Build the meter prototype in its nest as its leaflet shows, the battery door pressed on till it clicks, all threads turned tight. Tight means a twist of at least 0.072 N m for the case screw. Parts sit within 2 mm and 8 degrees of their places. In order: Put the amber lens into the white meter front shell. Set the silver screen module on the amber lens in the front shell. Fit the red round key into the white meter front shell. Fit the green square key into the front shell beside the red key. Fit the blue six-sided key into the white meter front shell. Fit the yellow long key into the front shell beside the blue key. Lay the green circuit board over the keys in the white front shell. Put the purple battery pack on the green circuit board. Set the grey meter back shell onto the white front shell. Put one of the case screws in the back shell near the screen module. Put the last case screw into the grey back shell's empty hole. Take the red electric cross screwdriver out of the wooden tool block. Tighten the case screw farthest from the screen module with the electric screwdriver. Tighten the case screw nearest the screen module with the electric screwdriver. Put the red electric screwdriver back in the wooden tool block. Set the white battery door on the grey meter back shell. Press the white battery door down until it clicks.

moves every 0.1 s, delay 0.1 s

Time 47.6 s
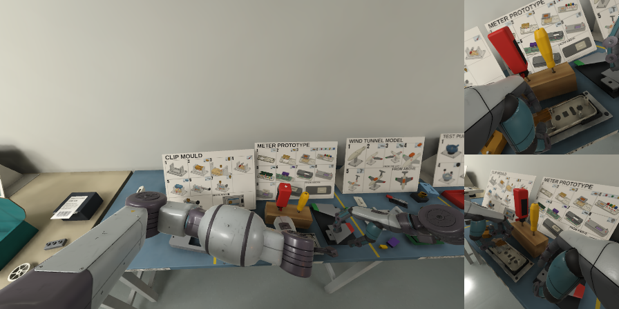C538 R607650321462591483460500592034t521531653i530586654m506586654e673542218 L553663320518598501505500400014t524466633i526418635m509445581e433612319

L497512501
L498511500
L499509500
L499506500
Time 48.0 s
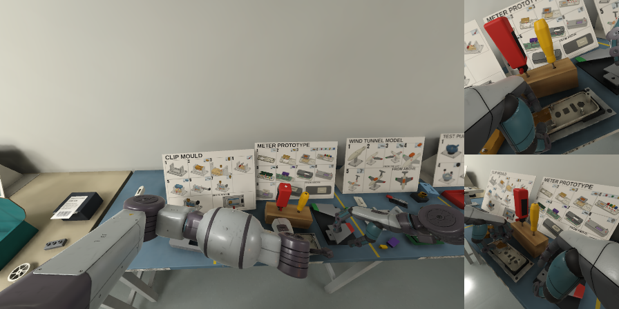C538 R607650321462591483460500592034t521531653i530586654m506586654e673542217 L552667320518598500506499400014t524466633i526418635m509445581e431614317

L500503500
hold
hold
L500502499500499500500
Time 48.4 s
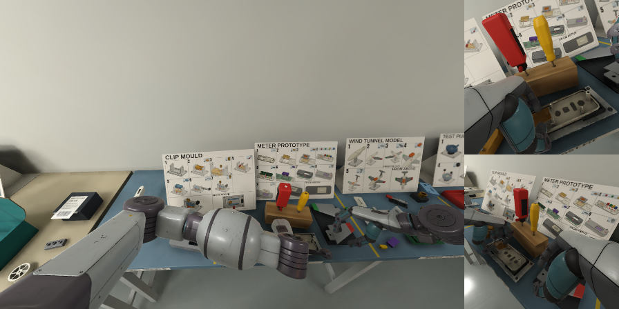C538 R607650321462591483460500592034t521531653i530586654m506586654e673542218 L552668320519598500506499400014t524466633i526418635m509445581e431615317

Le502500502
hold
hold
hold
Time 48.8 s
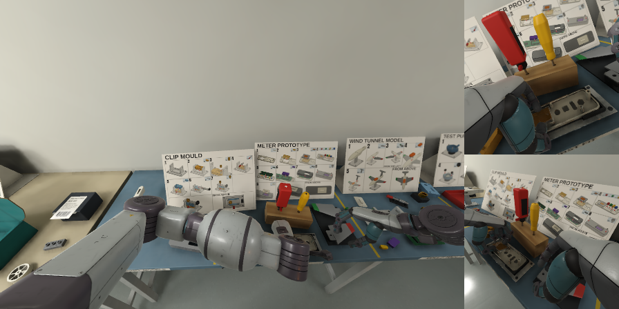C538 R607650321462591483460500592034t521531653i530586654m506586654e673542217 L552668320519598500507499400014t524466633i526418635m509445581e431614317

hold
Lt500499500
Li500501500
Lt500501500i500499500
hold
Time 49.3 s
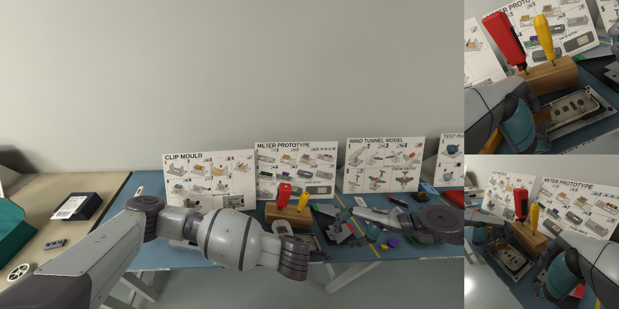C538 R607650321462591483460500592034t521531653i530586654m506586654e673542217 L552668320519598500507499400015t524466633i526418635m509445581e431614317

Lt500502500i500499500
Li500499500
Lt500503500i500497500
Lt500502500
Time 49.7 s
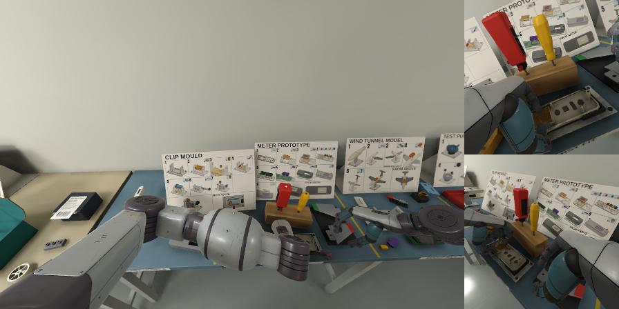C538 R607650321462591483460500592034t521531653i530586654m506586654e673542217 L552668320519598500507499400017t524468633i526417635m509445581e431614317

Lt500501500m500501504
Lm500500507
L500498500t500501500i499498500m500501509
L500484500t500504501i499495500m500500507
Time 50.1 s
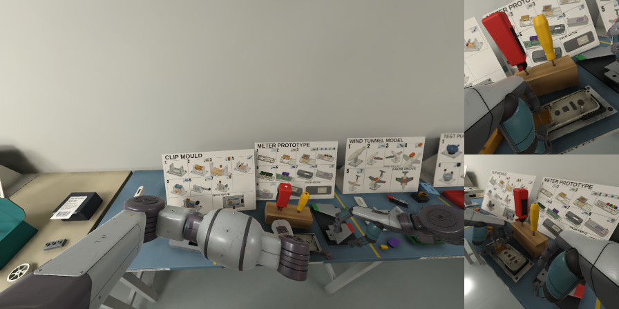C538 R607650321462591483460500592034t521531653i530586654m506586654e673542217 L552668320519598500507499400020t524470633i526414635m509446586e431614317

L496471500500501500500m500500505e497487507
L482470504500506500500t500503500e475478509
L465479508500512500500e450472505
L451490511499517500500e429470498
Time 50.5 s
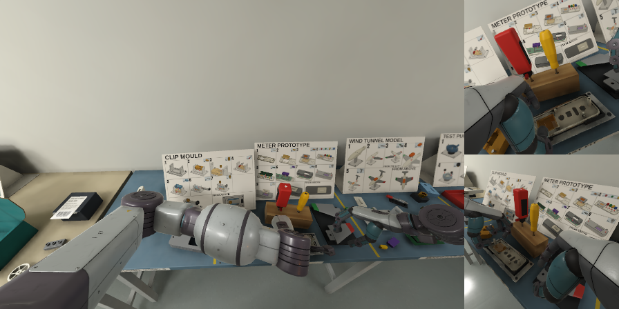C538 R607650321462591483460500592034t521531653i530586654m506586654e672542217 L547658321518598500501500400026t524474633i525409635m509446592e421607320

L444497513499519499500e420467490
L442502513499520499500e418465483
L443502513499520500500e421463477
L443502513499520500500e426461472
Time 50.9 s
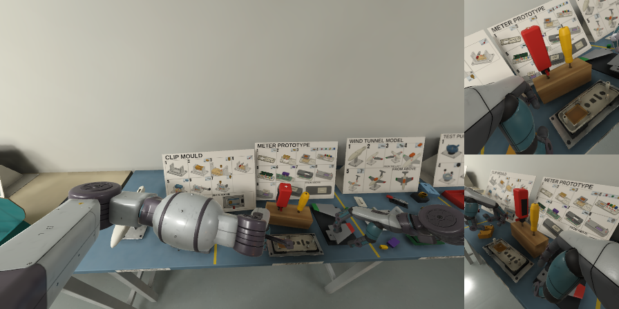C538 R607650321462591483460500592034t521531653i530586654m506586654e673542217 L526657325518598495475499403026t524474633i525409635m509446592e391593314

L443502513499520499500e431460469
L442503512499520499500e438459467
L442502513499520499500e446457467
L442501514499520500500e454454469
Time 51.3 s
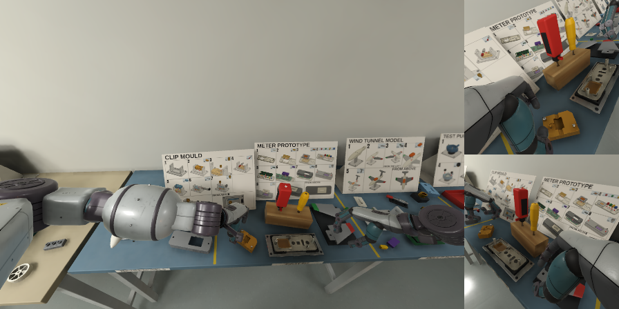C538 R607650321462591483460500592034t521531653i530586654m506586654e673542217 L503658330516598490449499414026t524474633i525409635m509446592e365576301

L443503513499520500500e463452473
R501501500 L445502513499519500500e472450479
L446502513499519499500e481447486
L453502511499516499500e489451493
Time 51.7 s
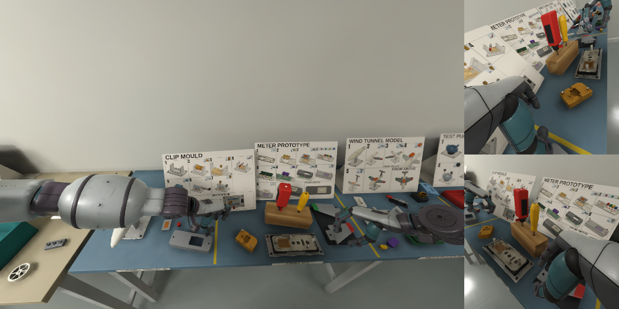C538 R607650321462591483460500592034t521531653i530586654m506586654e673542218 L480659335513598486427499431026t524474633i525409635m509446592e353557292

L461501510499513500500e496458498
L467500509499511501500e498471498
L467501509499511501500e492491489
L464503508499512501500e484515478
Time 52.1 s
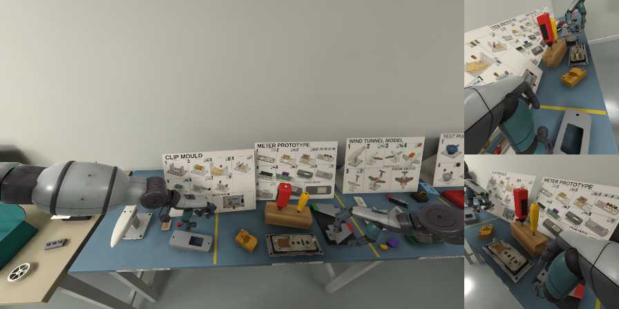C538 R607650321462591483460500592034t521531653i530586654m506586654e673542218 L465659338510598483416500446026t524474633i525409635m509446592e350546289

L462502508500513500500e482525473
L458502508500515500500
L452501511500517500500
L448501512499519500500
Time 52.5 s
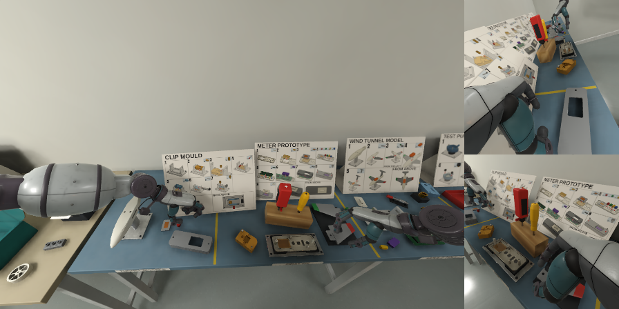C538 R608650321462591483460500592034t521531653i530586654m506586654e673542217 L449659341507598482407500463026t524474633i525409635m509446592e344554279

L446502512499520500500e496508491
L452505510499517500500e500505498
L464511508499513500500e503505503
L478515504499508501500
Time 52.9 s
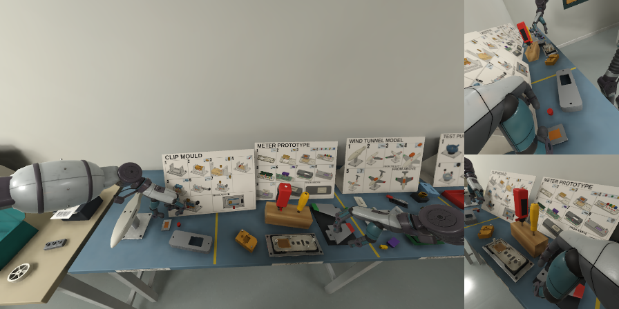C538 R607650321462591483460500592034t521531653i530586654m506586654e673542218 L428661346504598480401501487026t524474633i525409635m509446592e343558276

L491510503
L498503501
hold
hold
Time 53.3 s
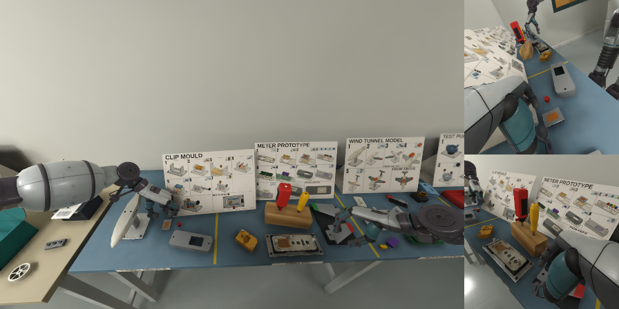C538 R607650321462591483460500592034t521531653i530586654m506586654e673542218 L424664347502598480400500492026t524474633i525409635m509446592e343559277

L500500500
L501501500
L505509496500501500500
L509518492
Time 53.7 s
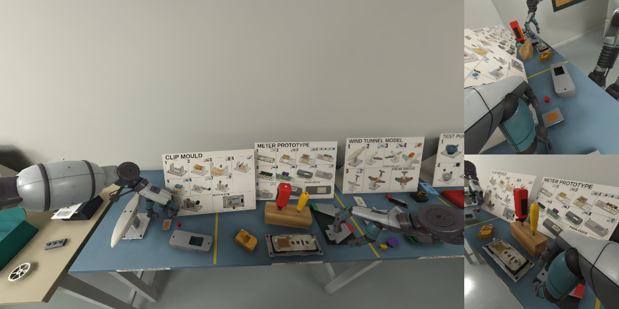C538 R607650321462591483460500592034t521531653i530586654m506586654e673542218 L424665347502598480400500492026t524474633i525409635m509446592e344560278

L508522493501501500500
L503518498
L500511500
L500504500500500500500
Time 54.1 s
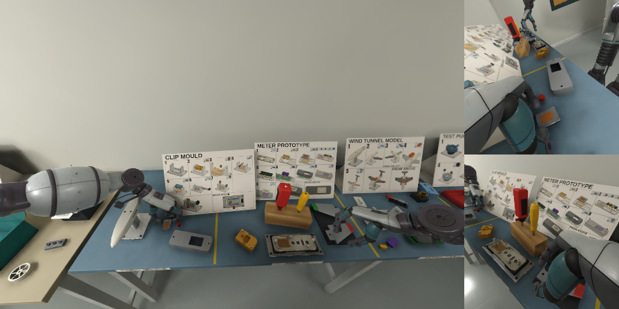C538 R607650321462591483460500592034t521531653i530586654m506586654e673542218 L427672345501598480400500493026t524474633i525409635m509446592e345563279

hold
Lt500499500i500502500
Lt500495500i500505500
hold
Lt500496500i501505500
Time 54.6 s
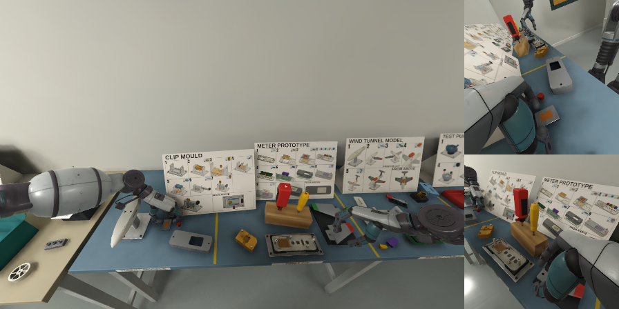C538 R607650321462591483460500592034t521531653i530586654m506586654e673542218 L427673345501598480400500493022t524472633i525412635m509446592e345563279

Lt500498500i501505500
Lt500498500i501505500
Lt500498500i500505500
Lt500501500i500502499
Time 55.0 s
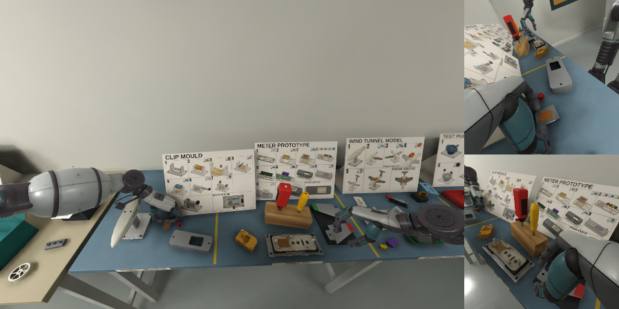C538 R607650321462591483460500592034t521531653i530586654m506586654e673542218 L427673345501598480400500493017t524469633i526418636m509446592e345563279

Lt500499499i500503498m500500498
Lm500500497
Lt501496499i501504499m500500496
Lt501495499m500500496
Li501505499m500500497
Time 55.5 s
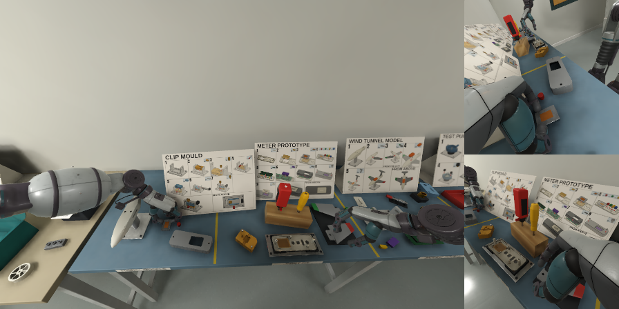C538 R607650321462591483460500592034t521531653i530586654m506586654e673542218 L427673345501598480400500493016t525469634i526418635m509446588e345563279

L500499500t500495498i501506498m500500497
L501487500e497491499
L503472500500499500500t500494497i501507497m500500497e494485495
L516467497500494500500e494483493
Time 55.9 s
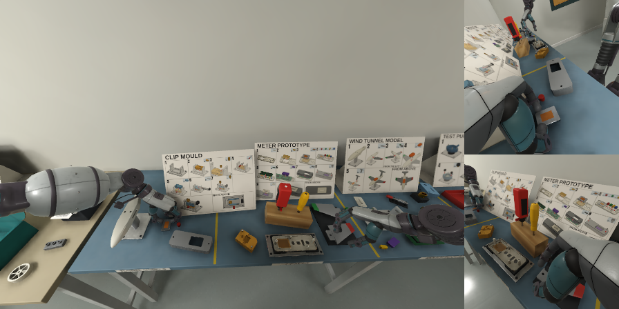C538 R607650321462591483460500591034t521531653i530586654m506586654e673542217 L427667344502598480400500493016t525468634i526418636m509446585e344560277

L531472493500488500500t500493497i501509497m500499497e495486493
L544483489500483500500e498489498
L549491488500482500500e501491504
L550494489500482500500t500491497i502510496m500500498e505489510
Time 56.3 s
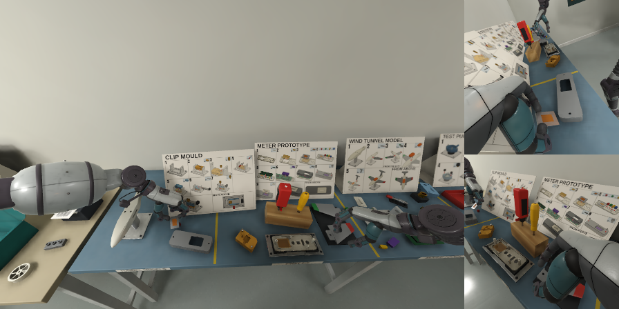C538 R607650321462591483460500592034t521531653i530586654m506586654e673542218 L440660341504598481403499475016t525468634i526418636m509445582e343556277

L548496490501482500500e508486515
L545496490501483499500
L542497489501484499500t500491496i501511495m500499498e509497515
L540496490500485499500e506514509
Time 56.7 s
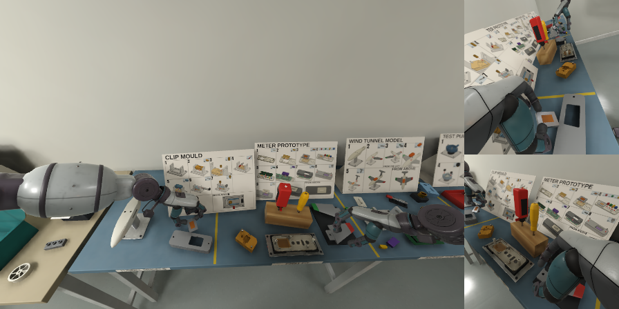C538 R607650321462591483460500591034t521531653i530586654m506586654e673542218 L461657337509598483413499450016t524468634i526418636m509445580e347551284

L540497490500485499500e506528506
L542497491501485500500e509534508
L546497491501483500500e514536513
L551497490501481500500e521540518
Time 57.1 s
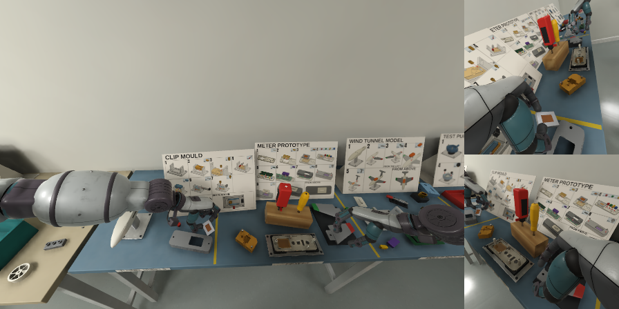C538 R608650321462591483460500592034t521531653i530586654m506586654e673542217 L479656333512598485426499433017t524468634i526418636m509444579e351563289

L554497489501480500500e527544523
L555495489501480500500e535544527
L555496488501480500500e542544530
L555496488501480500500e550543532
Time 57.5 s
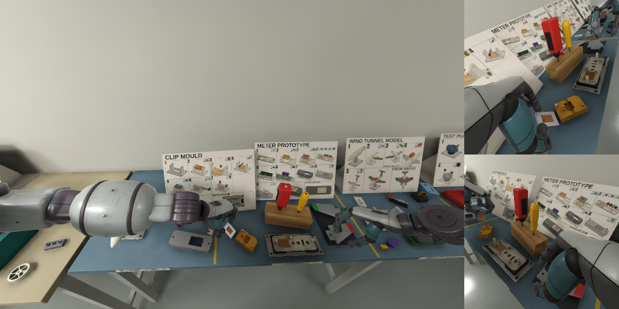C538 R607650321462591483460500591034t521531653i530586654m506586654e673542217 L498654329515598488444498417017t524468634i526418636m509444579e360575296

L555498488501480500500e558543533
L555501488501480500500e565543532
L555503489501480501500e572542529
L555505489501481501500e577540524
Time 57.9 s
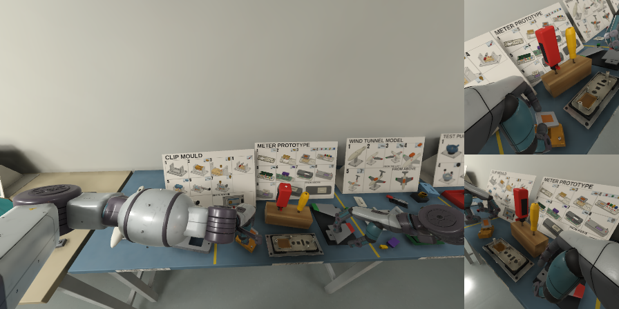C538 R607650321462591483460500591034t521531653i530586654m506586654e673542217 L522654324519598494473499404017t524468634i526418636m509444579e389596312

L555506489500481501500e580539518
L554508489500480501500e581537512
L546512491500483501500e571531505
L532518494501488501500e549524499
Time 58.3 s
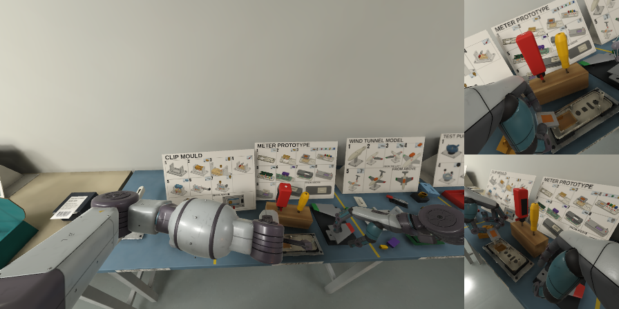C538 R607650321462591483460500591034t521531653i530586654m506586654e673542217 L543656321520598498499498400017t524468634i526418636m509444579e419611317

L517518496501494501500e527515496
L506511498
hold
hold
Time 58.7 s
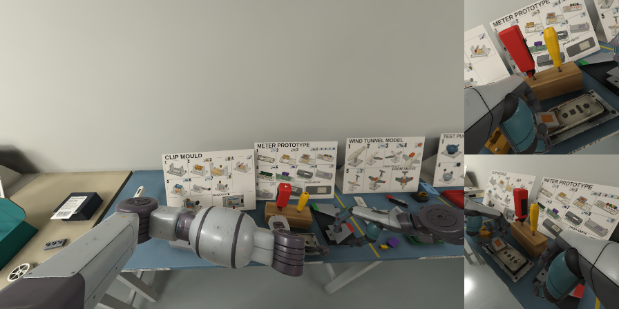C538 R607650321462591483460500592034t521531653i530586654m506586654e673542217 L548661320519598500505499400017t524468634i526418636m509444579e426615316

hold
L500501501
L499502501
L499502501500501500500
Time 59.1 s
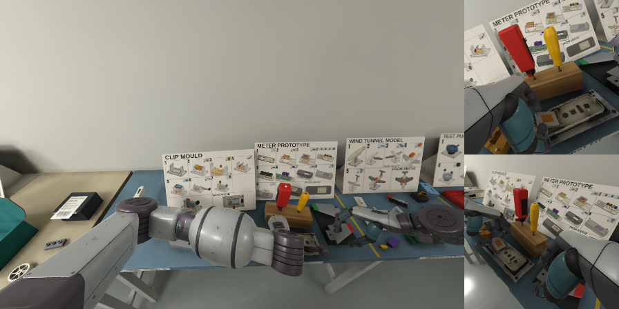C538 R607650321462591483460500592034t521531653i530586654m506586654e673542217 L548662320519598500505499400017t524468634i526418636m509444579e426615316

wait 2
L500500500
hold
L501501500
L502502500
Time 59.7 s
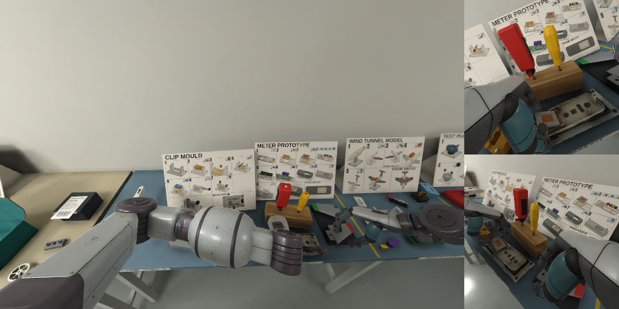C538 R607650321462591483460500592034t521531653i530586654m506586654e673542217 L548662320519598500504499400017t524468634i526418636m509444579e425615316

L502502500
L502502500
L502501500
hold
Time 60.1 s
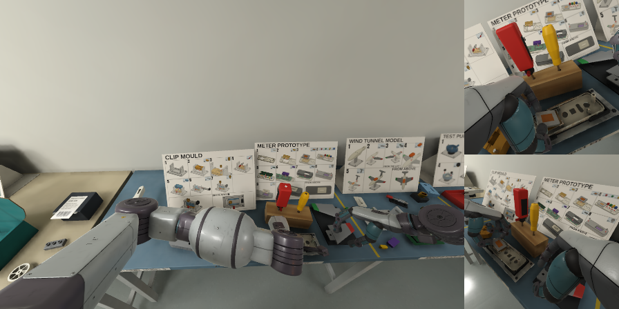C538 R607650321462591483460500592034t521531653i530586654m506586654e673542217 L548663320519598500504499400017t524468634i526418636m509444579e426615316

hold
hold
L500503500
L500506500
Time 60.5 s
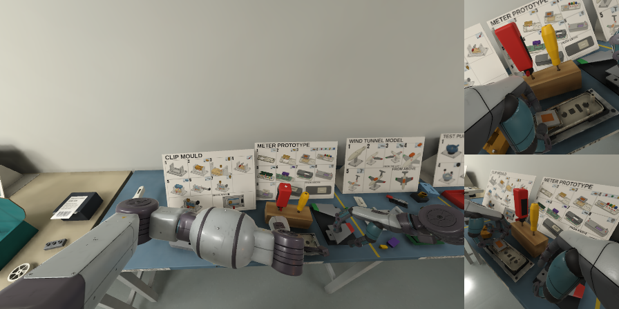C538 R607650321462591483460500592034t521531653i530586654m506586654e673542217 L549663320519598500504499400017t524468634i526418636m509444579e426615316

L499508500
L499507500
L499507500
L499506499
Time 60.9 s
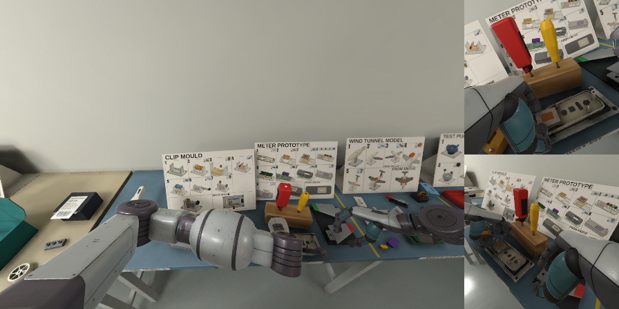C538 R607650321462591483460500592034t521531653i530586654m506586654e673542217 L548666320519598500504499400017t524468634i526418636m509444579e426617315

hold
L500501500
hold
hold
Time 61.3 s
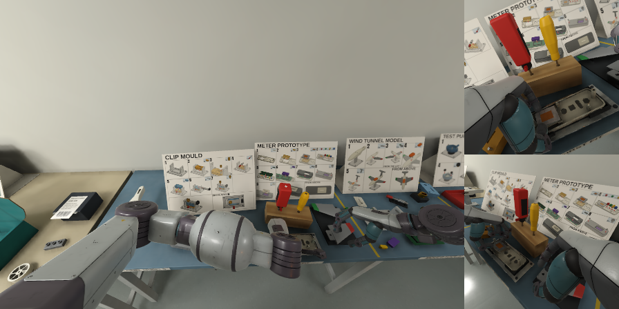C538 R607650321462591483460500592034t521531653i530586654m506586654e673542217 L548667320519598500504499400017t524468634i526418636m509444579e426617314

hold
L501501501
hold
hold
hold
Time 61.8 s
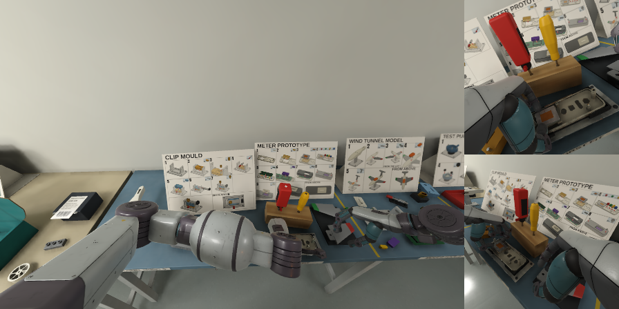C538 R607650321462591483460500592034t521531653i530586654m506586654e673542217 L549667320519598500504499400017t524468634i526418636m509444579e426617314

Lt500495498i501505498
Lt500499500i500501500
Lt500501500i500499500
hold
Lt500502500i500498500
Lt500503500i499496500m500501503
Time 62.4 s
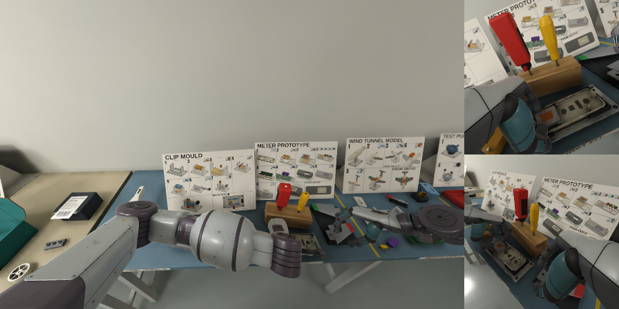C538 R607650321462591483460500592034t521531653i530586654m506586654e673542217 L549667320519598500504499400018t524469634i526417636m509444579e426617314

Li499496499m500502508
Lt500501499m500502509
Lm500501509
Lm500500506
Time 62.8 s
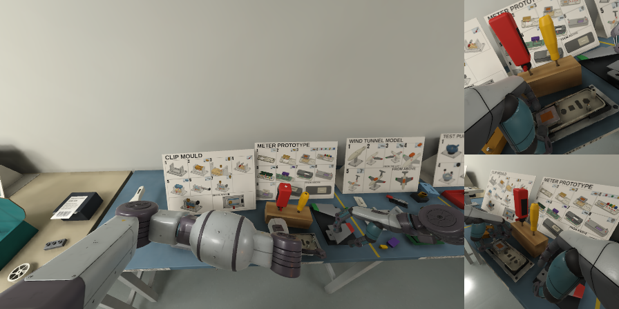C538 R607650321462591483460500592034t521531653i530586654m506586654e673542217 L549667320519598500504499400021t524471634i525413635m509446587e426617314

L500492500t500496500i500504500m500499504e502495505
L500477500t500495500i501505500e503490508
L491469502500502501500i501505500e493484509
L475472505500505501500t500497500e473479506
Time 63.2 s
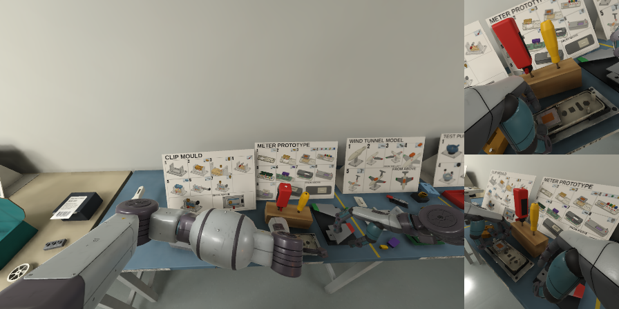C538 R607650321462591483460500591034t521531653i530586654m506586654e673542217 L548661320519598500503499400016t524468633i526417635m509445592e425613316

L459483508501507502500e453477502
L450493510502509502500t500498500e440476495
L446499510502511502500t500501499i500502499e434474489
L445501511502511502500t500501500i500501500e432472484
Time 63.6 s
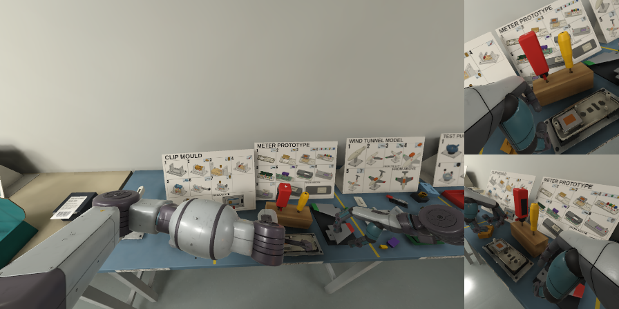C538 R607650321462591483460500592034t521531653i530586654m506586654e673542217 L532655324516599500492502400013t524465633i526419635m509445592e403603315

L446501510501511502500t500501500e434472479
L446501510501511502500t500496499i500503499m500500498e436470475
L446501510502511502500t500498500i500499500m500500501e438469471
L445501511502511502500e441468467
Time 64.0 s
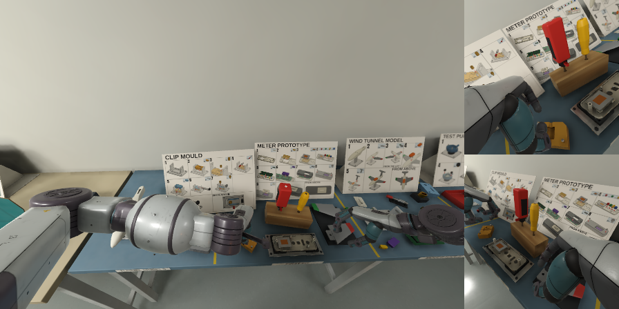C538 R607650321462591483460500592034t521531653i530586654m506586654e673542217 L509656328514599501477504403011t524464633i526421634m509445591e377592305

L445501510501511502500e444468463
L446500511501510501500e448467461
L446501510502510501500e453467459
L446500511502511502500
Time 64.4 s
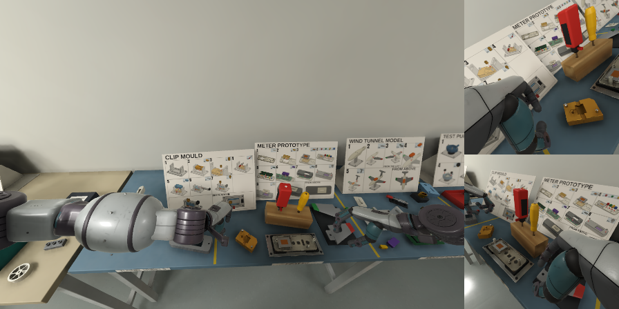C538 R607650321462591483460500592034t521531653i530586654m506586654e673542217 L487656332512599502462506408012t524464633i526419635m509445593e356578290

L445500511502511502500
L445501510501511502500
L445501510501511502500e472470460
L446501510502511502500e476470463
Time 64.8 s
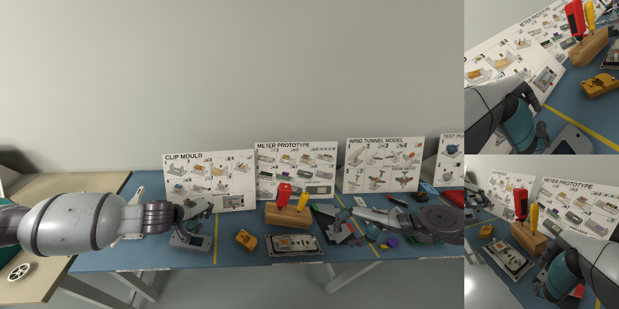C538 R607650321462591483460500592034t521531653i530586654m506586654e673542217 L465656336509600503448507415012t524464633i526419635m509445593e342566272

L446500510502510502500e480472466
L446501510501510502500e484474469
L453504509501509501500e489480476
L467510507501507501500e494488487
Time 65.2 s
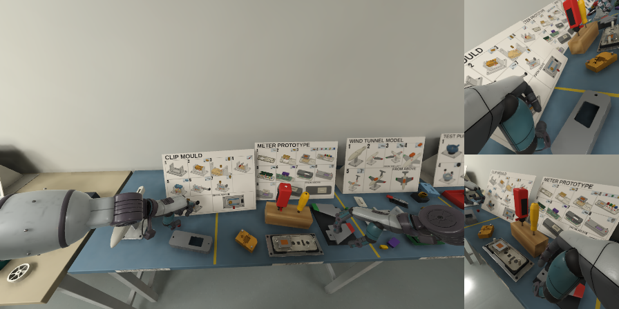C538 R607650321462591483460500592034t521531653i530586654m506586654e673542217 L446656339507600505437508423012t524464633i526419635m509445593e336558262

L482514503e499497498
L493506502
L499501501
hold
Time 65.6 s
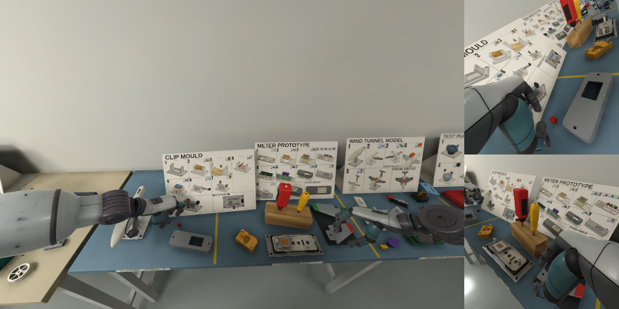C538 R607650321462591483460500592034t521531653i530586654m506586654e673542217 L436660341507600505432509427012t524464633i526419635m509445593e334555258

hold
hold
L508512499
L514523498500499500500
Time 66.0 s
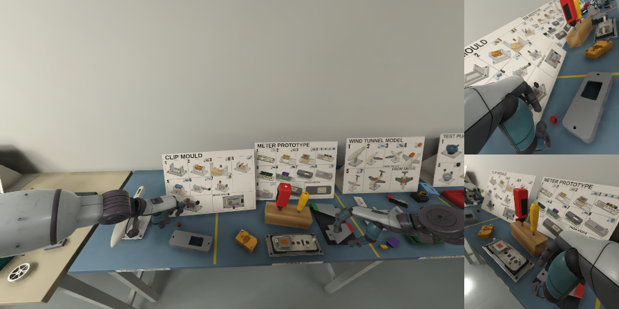C538 R607650321462591483460500592034t521531653i530586654m506586654e673542217 L436660342507600505432509427012t524464633i526419635m509445593e335556260

L513526498
L505520500
L501511500
hold
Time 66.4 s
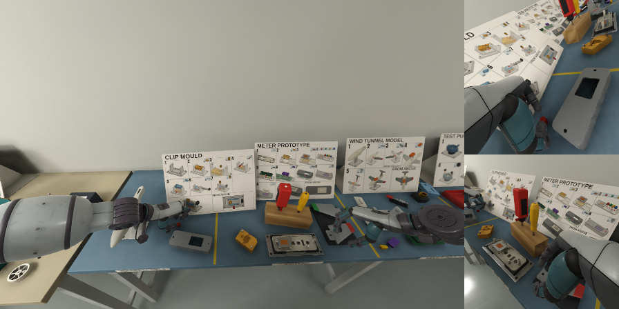C538 R607650321462591483460500592034t521531653i530586654m506586654e673542217 L440670341507600505433508426012t524464633i526419635m509445593e337562263

L500500500501500500500
Li500501500
Lt500496500i500504500
hold
